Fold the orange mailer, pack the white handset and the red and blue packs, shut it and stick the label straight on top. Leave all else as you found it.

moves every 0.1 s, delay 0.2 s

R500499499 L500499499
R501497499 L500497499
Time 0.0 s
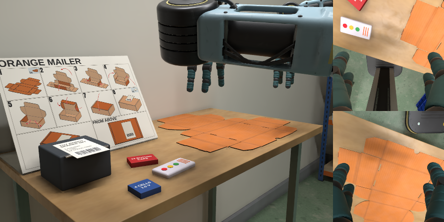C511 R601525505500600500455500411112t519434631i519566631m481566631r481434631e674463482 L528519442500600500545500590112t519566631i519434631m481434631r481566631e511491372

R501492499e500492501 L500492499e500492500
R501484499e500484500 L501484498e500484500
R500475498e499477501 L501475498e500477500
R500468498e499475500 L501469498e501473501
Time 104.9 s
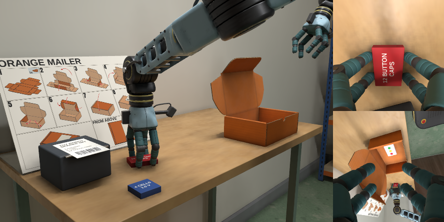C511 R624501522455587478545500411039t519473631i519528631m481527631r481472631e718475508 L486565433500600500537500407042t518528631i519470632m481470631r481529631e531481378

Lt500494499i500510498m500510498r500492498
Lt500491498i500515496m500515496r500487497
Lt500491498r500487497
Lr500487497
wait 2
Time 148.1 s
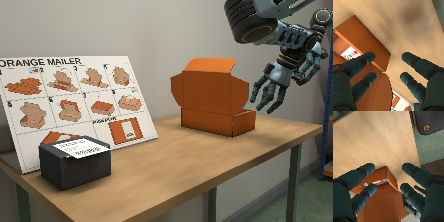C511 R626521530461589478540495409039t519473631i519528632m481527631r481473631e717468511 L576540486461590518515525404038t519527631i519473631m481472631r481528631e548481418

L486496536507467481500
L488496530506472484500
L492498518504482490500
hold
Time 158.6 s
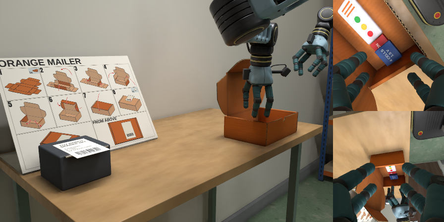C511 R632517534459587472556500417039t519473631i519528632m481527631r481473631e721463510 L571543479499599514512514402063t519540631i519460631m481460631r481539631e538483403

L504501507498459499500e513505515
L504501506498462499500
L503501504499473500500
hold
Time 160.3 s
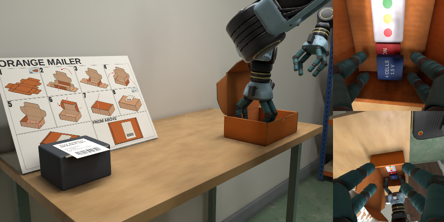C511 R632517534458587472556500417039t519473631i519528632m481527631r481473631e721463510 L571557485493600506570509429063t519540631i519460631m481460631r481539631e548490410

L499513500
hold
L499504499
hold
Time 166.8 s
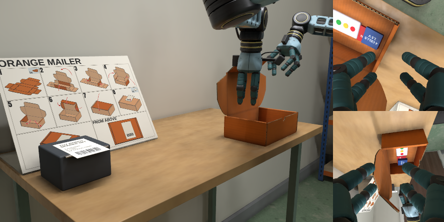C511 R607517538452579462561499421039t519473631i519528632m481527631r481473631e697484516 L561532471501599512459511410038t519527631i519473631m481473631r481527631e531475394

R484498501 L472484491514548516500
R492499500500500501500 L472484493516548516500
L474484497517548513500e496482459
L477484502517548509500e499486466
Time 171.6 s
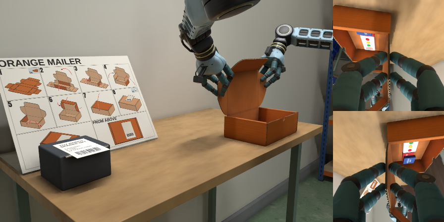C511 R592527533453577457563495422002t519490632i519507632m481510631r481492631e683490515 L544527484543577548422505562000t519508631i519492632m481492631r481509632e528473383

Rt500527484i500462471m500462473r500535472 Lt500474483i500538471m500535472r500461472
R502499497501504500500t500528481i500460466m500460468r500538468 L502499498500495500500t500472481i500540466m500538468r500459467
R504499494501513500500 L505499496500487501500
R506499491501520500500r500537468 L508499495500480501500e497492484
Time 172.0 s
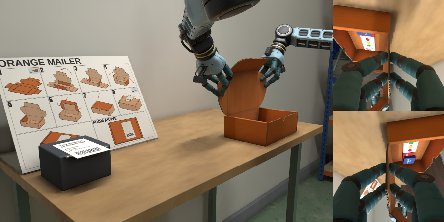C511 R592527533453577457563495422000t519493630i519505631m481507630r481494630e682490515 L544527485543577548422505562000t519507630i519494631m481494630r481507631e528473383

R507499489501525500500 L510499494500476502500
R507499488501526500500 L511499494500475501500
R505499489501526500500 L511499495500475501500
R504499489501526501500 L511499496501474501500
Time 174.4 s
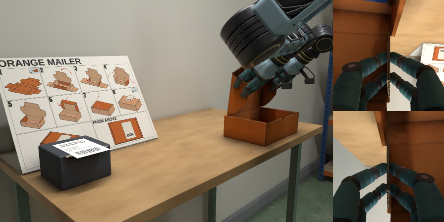C511 R594528517452568555424499435000t519493630i519505631m481505630r481493631e694511486 L560528483445568548435502424000t519506630i519494631m481495630r481507631e543493397

R503508489508499508500 L511507496507501509500
R506512484513499513500 L516511493512501514500
R509514482516499515500 L518513490515501516500
R510515483517498516500 L517515489516502517500
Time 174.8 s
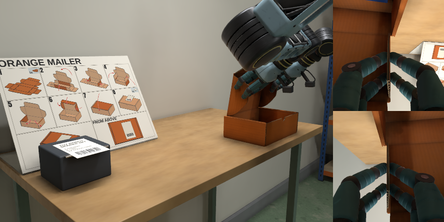C511 R595529516449562559423498436000t519493630i519505631m481504630r481492631e696511484 L561530483441563551435502424000t519506630i519494631m481496630r481508631e544494397

R510517485517498516500 L515516489516502517500
R510519487518498516500 L513518489515502518500
R511520488518498516500 L511519489515502518500e514511502
R511521489518497515500 L509519488515503518500
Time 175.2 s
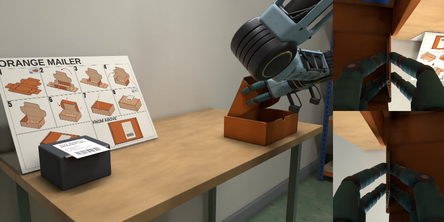C511 R598533512439539569424496435000t519493630i519505631m481504630r481492631e707509476 L565534479431539561435504424000t519506630i519494631m481496630r481508631e547498395

R512522492518496514500 L507520488514504519500
R510519494516496511500 L505517489511504516500
Rt499526483i500460465r500540466
R503506498 L501504496503501504500
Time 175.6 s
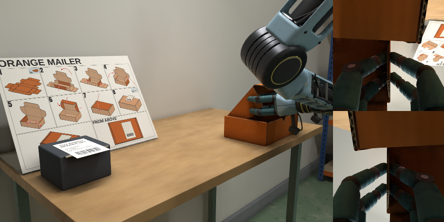C511 R602539510433512573426496433000t519493630i519505631m481505630r481492630e711508470 L568540475428512568432504427000t519506630i519494631m481495630r481507631e552502395

hold
Lt500474482i500539467m500537467r500460466
hold
hold
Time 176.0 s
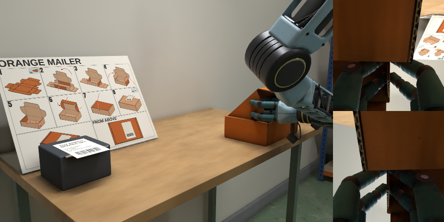C511 R603541509431505572428497431000t518493630i519505631m481505630r481493630e711508471 L568542474428505569431503428000t519506630i519494631m481495630r481507631e554504395

hold
L499499499
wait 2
R501502499t500514493i500477486m500479488r500523487
Rt501500500i500501500m500499500r500499500
R502502499t500498500i500502500m500502500r500498500
Rt500496500i500504500m500504500r500496500
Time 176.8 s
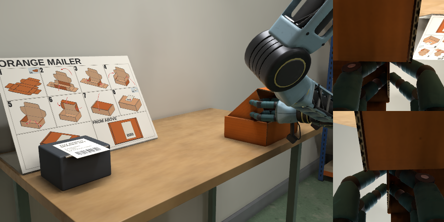C511 R603541509431505572428497431000t519493630i519505631m481505630r481492630e711508471 L568542474428505569431502428000t519506630i519494631m481495630r481507631e554504395

Rt500490500i500513500m500511500r500490500
Rt500488500i500513500m500514500r500488500
Rt500490500m500510500r500492500
Rt500497500
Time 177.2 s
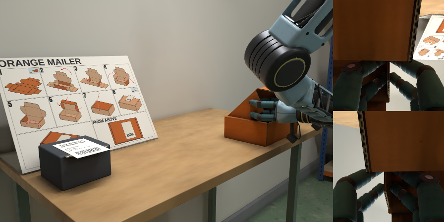C511 R603541509431506572428497431008t519487631i519511631m481510631r481487631e711508471 L568541474428505569431502428000t519506630i519494631m481495630r481507631e554504395

hold
hold
R504499494 Lt500474484m500538466r500460467
R512498486
R523498484
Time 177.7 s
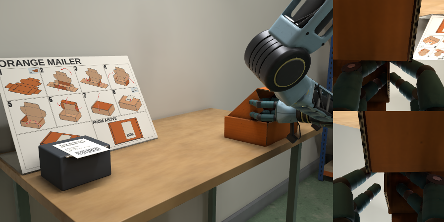C511 R603542509431506572427498431025t519479631i519521631m481520631r481480631e711508471 L568541474428505569431502428000t519506630i519494631m481495630r481507631e554504395

R531498491
R535497504498500498500
R534494515494499494500
R530491523488499486500
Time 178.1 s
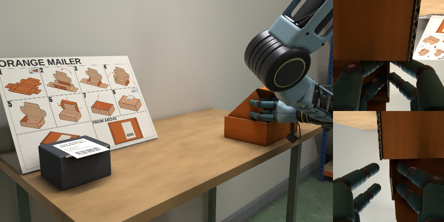C511 R609541505431506572428498431025t519479631i519521631m481520631r481480631e716505471 L568541474428505569431502428000t519506630i519494631m481495630r481507631e554504395

R522486528481499479500e525458536
R508483529476499474500e511461549
R490482529473498472500
R476482530472498471500
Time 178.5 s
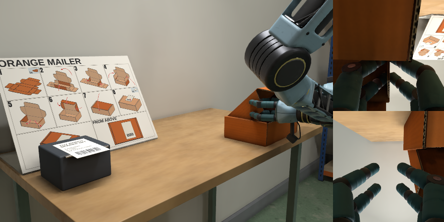C511 R621539514433529569428499431025t519479631i519521631m481520631r481480631e726493479 L568541474428505569431502428000t519506630i519494631m481495630r481507631e554504395

R466482531471499470500
R461481532471499469500
R457481532470498470500
R455482524471497472500
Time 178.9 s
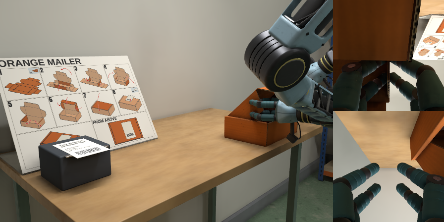C511 R614534525450569553427500431025t519479631i519521631m481520631r481480631e720487498 L568541474428505569431502428000t519506630i519494631m481495630r481507631e554504395

R453486509474498477500
R451492491480498482500
R450498475486499487500
R450503465491500490500
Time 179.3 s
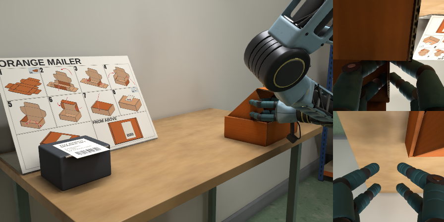C511 R602531533473592528429500430025t519479631i519521631m481520631r481480631e691495509 L568541474428505569431502428000t519506630i519494631m481495630r481507631e554504395

R451506460493500492500 Lt500474483i500539468m500538465
R458509460494500494500
R470511463496500496500
R484512469
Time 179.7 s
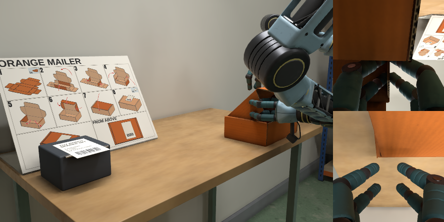C511 R583532521488598512429500429025t519479631i519521631m481520631r481480631e666497509 L568541474428505569431502428000t519506630i519494631m481495630r481507631e554504395

R496513478
R502511486
hold
hold
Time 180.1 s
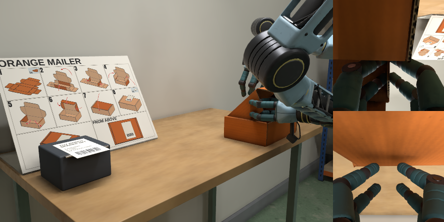C511 R577536512491599510429500429025t519479631i519521631m481520631r481480631e656498505 L568541474428505569431502428000t519506630i519494631m481495630r481507631e554504395

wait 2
Lt500485492i500524485m500525483r500475485
Rt500501500 L502499498t500499499i500502499m500503499r500497499
Rt500501501 L508498490t500502500i500498500m500498500r500502500
Ri500501501 L515498481499499499500t500503500i500496500m500496500r500504500
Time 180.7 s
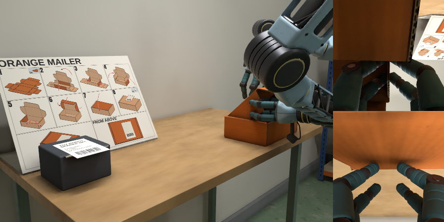C511 R577537511490599510429500429025t519479631i519520631m481520631r481480631e657499504 L568542474428505569431502428000t519507630i519494631m481494630r481507631e554504395

R501500499 L516497471495496495500t500508500i500490500m500491500r500509500e506510477
L511497463491492490500t500513500i500487500m500487499r500512500e508513464
Rt500499500 L502494458485488483500t500510500i500490500m500487499r500509500e508513452
L496489457481486478500t500504501m500490499e510511448
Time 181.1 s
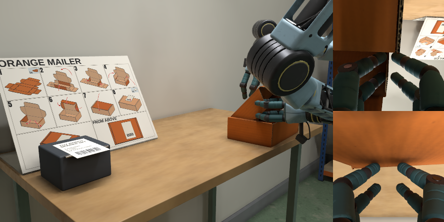C511 R577537511490599510429500429025t518480631i519521632m481520631r481480631e657499504 L572541468427510567433502426010t519514630i519487631m481486631r481513631e555505392

L494478464478487473500e511508452
L496468474478492471500m500501500e507504469
Ri500500499 L505464489481500473500m500504500
L514466502485507478500
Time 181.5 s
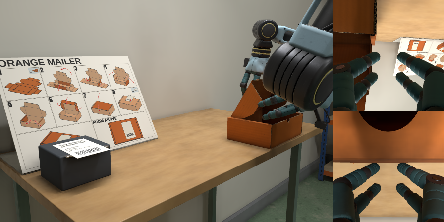C511 R577537510490599510429500429026t518479631i519521632m481520631r481480631e657499504 L571537454426544550445501417025t519521631i519480631m481474630r481520631e557509375

L524473517490514486500m500503501
L531482528494517493500
L534494534497515497500
L533504533499509499500
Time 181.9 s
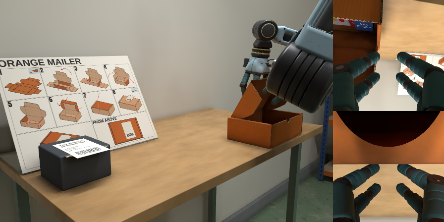C511 R577537510490599510429500429026t518479631i519521631m481520631r481480631e657499504 L576527455444569545438500422025t519520631i519480631m481479631r481520631e558510374

L523513524
L513518514
R502500498 L504522506
R502501497 L500525503
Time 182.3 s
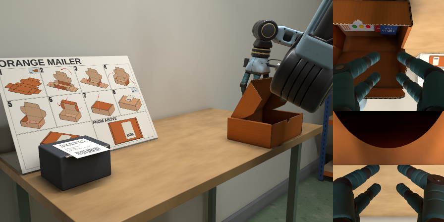C511 R577537510490599510429500429026t518479631i519521631m481520631r481480631e657499504 L586528465450571549430500429025t519520631i519480631m481479631r481520631e564512385

R502502497i500499500 L496525504500501500500
R502503497499500499500i500499501 L494523506
R503503498 L492520508
R503503497499500498500 L492517508
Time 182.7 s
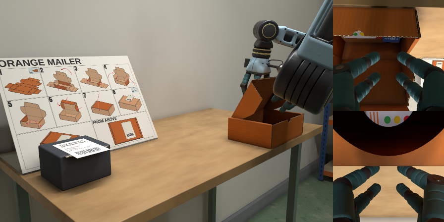C511 R578538510490599510429500429025t518479631i519520631m481520631r481480631e658499504 L586537468450571550430500429025t519520631i519480631m481479631r481520631e565513384

R503504497498500498500 L494515505
R504506496498500498500 L498514501
R504507496498500498500i500501500 L501514498
R504507495498500498500 L503514496
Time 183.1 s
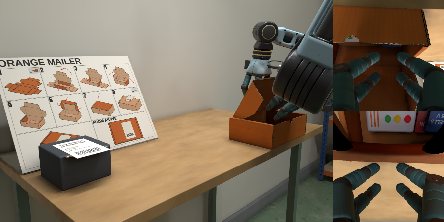C511 R578539509492599508429500429024t518479631i519520631m481520631r481480631e658499503 L584543470450571550429500429025t519520631i519480631m481479631r481520631e564513384

R503507496498500498500 L504513495
R503507496498500498500 L505511494
R503506497498500498500 L508502488
R503505498498500498500 L510495480e497499491
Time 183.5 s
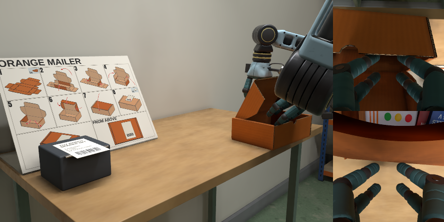C511 R580542508495600505429500429025t518479631i519520631m481520631r481480631e658500503 L584548469450571550429500429024t518520631i519480631m481479631r481520631e565513382

R502505498498500498500i500502500 L502486474t501501500
R502506498498500498500i500501500 L493479472
R502507497498500498500 L491483479
R502508498499500498500 L494490488
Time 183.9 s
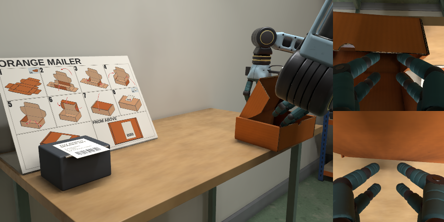C511 R580544508497600503429500429025t518479631i519521631m481520631r481480631e658500502 L586546463450571550429500429024t519520631i519480631m481479631r481520631e564513379

R501507498499500499500
R501506499499500499500
R501505499
R501504499
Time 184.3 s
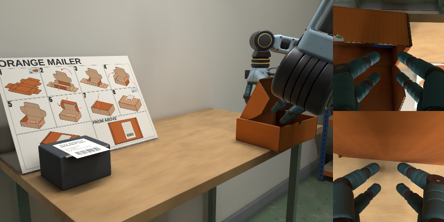C511 R581546507500600500429500429026t518479631i519521631m481520631r481480631e657500502 L584542459450571550429500429025t519521631i519480631m481479631r481520631e561511375

R501503499
hold
R501501499
hold
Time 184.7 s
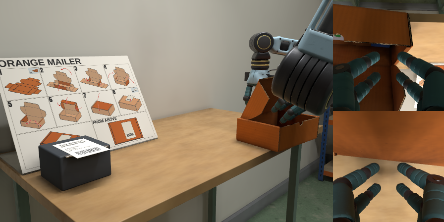C511 R581548507500600499429500429026t518479631i519521631m481520631r481480631e657501501 L584542459450571550429500429025t519521631i519480631m481479631r481520631e561511375

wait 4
L501500500
hold
hold
hold
R492495510t500494500i500505500m500506500r500494500 L507499493t500506500i500494500m500495500r500506500
R484489520t500493500i500506500m500507500r500493500 L512498488t500514500i500486500m500487500r500514500
R480484530501499502500 L516497483
